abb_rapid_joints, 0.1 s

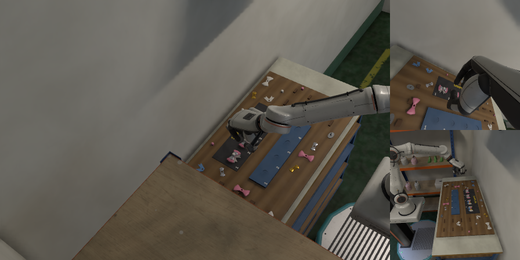R joints -35 8 99 -52 57 48, 610 273 1066, 5 -2 -100, 98 -17 5, 9, tips 24 44 154, 26 87 157, 9 62 105, -14 57 93, -30 56 85. Torso joints 467. Base. Camera 72 996 2332, 45 -42 -79, -78 -62 -12
MoveAbsJ [-34.7,7.6,99.3,-52.4,57.4,47.8], vmax, fine, tool0;
g_MoveTo 8.8;
Set_thumb [24.4,44.0,154.5];
Set_index [25.5,86.6,156.7];
Set_middle [8.6,61.7,105.2];
Set_ring [-14.2,56.8,93.4];
Set_little [-30.2,55.7,84.8];
Set_torso [466.9];
Set_base [0.0,0.0,0.0];

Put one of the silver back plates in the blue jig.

MoveAbsJ [-38.8,13.8,93.6,-55.4,59.9,53.0], vmax, fine, tool0;
g_MoveTo 1.0;
Set_thumb [24.4,45.0,154.5];
Set_index [25.5,85.6,156.7];
Set_middle [8.6,61.7,106.2];
Set_ring [-14.2,56.8,94.4];
Set_little [-30.2,54.7,84.8];
